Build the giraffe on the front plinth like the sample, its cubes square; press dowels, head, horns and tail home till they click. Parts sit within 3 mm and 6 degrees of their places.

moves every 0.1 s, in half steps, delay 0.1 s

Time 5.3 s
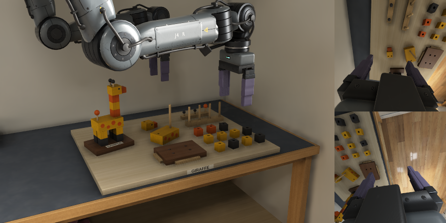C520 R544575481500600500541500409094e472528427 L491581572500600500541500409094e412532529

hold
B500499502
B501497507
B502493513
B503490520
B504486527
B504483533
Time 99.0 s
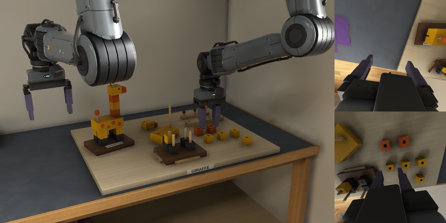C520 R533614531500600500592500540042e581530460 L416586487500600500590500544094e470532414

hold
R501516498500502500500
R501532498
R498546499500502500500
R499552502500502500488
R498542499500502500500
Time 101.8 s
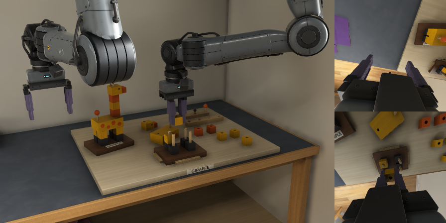C520 R504601506500600500591499541024e587532477 L416586487500600500590500544094e470532414

R486506488
hold
R500500500
hold
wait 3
R505506491
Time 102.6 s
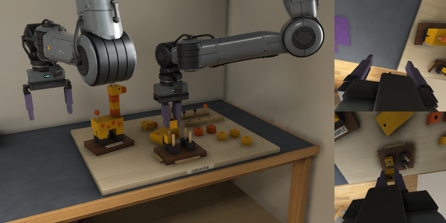C520 R501602504500600500591500541024e584533477 L416586487500600500590500544094e470532414

R508512484
R509518487
R504522493502500501500
R501522498
R500520500
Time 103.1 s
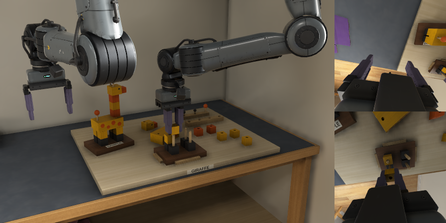C520 R502606501500600500591500541024e585532475 L416586487500600500590500544094e470532414

R500522500
R501528498
R498532499
R498532499
R500524500
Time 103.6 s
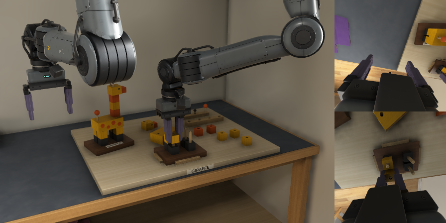C520 R502614501500600500591500541024e582532471 L416586487500600500590500544094e470532414

R500514500
hold
R500502500
hold
hold
R500502500500500500510
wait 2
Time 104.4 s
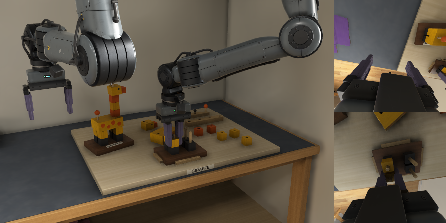C520 R502616501500600500591500541024e580532470 L416586487500600500590500544094e470532414

hold
hold
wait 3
R500480500
R500460500500500500508
R504446505
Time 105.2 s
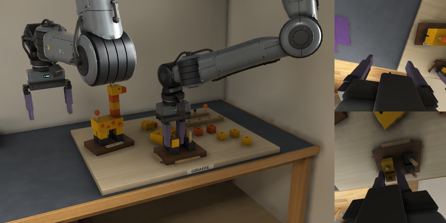C520 R502615501500600500591500541034e581532470 L416586487500600500590500544094e470532414

R511442510
R530456525
R550476542500502500500
R567496553
R574510561498502499500
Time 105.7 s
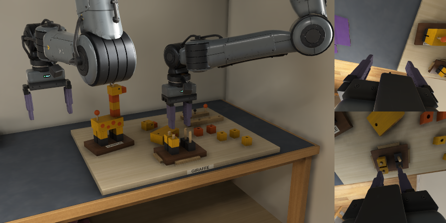C520 R509602507500600500591500541042e589531473 L416586487500600500590500544094e470532414

R577518565
R577524565501502498500
R578528563
R578530563502502501500
R572530557
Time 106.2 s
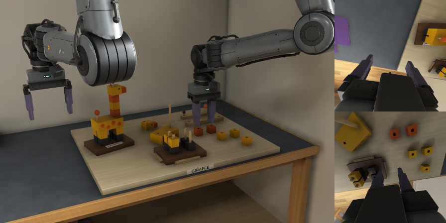C520 R530607524500600500592500539042e587529460 L416586487500600500590500544094e470532414

R564526551501502498500
R545518539501502498500
R527512525
R512506508
hold
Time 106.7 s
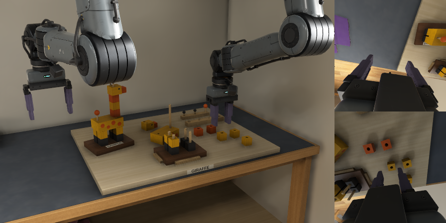C520 R544614535500600500592500538042e579529457 L416586487500600500590500544094e470532414

R502500501
hold
hold
hold
R500516500
R502532501500502500500
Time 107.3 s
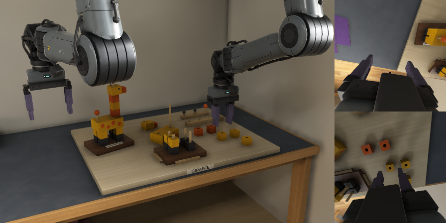C520 R545614536500600500592500538042e579529457 L416586487500600500590500544094e470532414

R500546500
R500552500500500500488e477506513
R500542500500500500500
R498526499
R500514500
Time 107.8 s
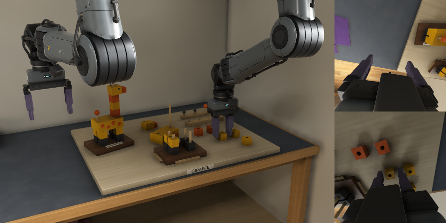C520 R545625536500600500593500537036e574531460 L416586487500600500590500544094e470532414

R500504500
hold
R500500500500500500485
hold
hold
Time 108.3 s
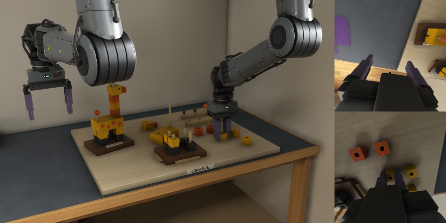C520 R545627536500600500593500537024e574531461 L416586487500600500590500544094e470532414

R500500500
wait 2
R492486494
R481468488
R467452481
R450442474500498500500
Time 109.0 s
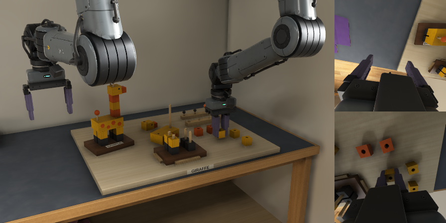C520 R542622534500600500593500537024e575530459 L416586487500600500590500544094e470532414

R438440468500496500500
R432444462
R426448460500498500500
R424454459499496502500
R428464461
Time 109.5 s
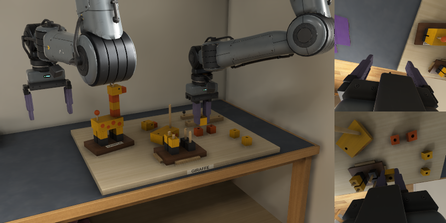C520 R524607524500600501592499540024e585530462 L416586487500600500590500544094e470532414

R435474464
R453486473498498499500
R472494484
R488498494
R496500498
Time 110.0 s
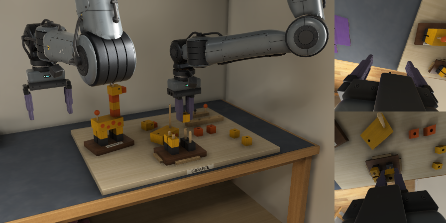C520 R511602517500600500591500541024e586532472 L416586487500600500590500544094e470532414

hold
hold
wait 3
R505506491
R506512483
R506518485
